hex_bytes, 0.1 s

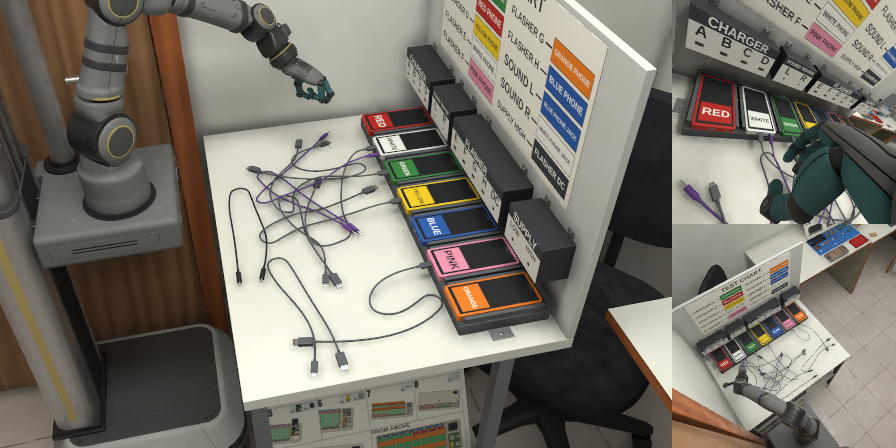R -58 818 1379, 9 98 15, 87 -1 -49, 14, tips 14 21 91, 14 58 92, 5 36 62. Base. Camera 1760, -1 65 76, 100 1 0

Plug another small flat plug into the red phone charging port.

8588508397B77D76FAD9F8027F880D80081480D800800800800800800
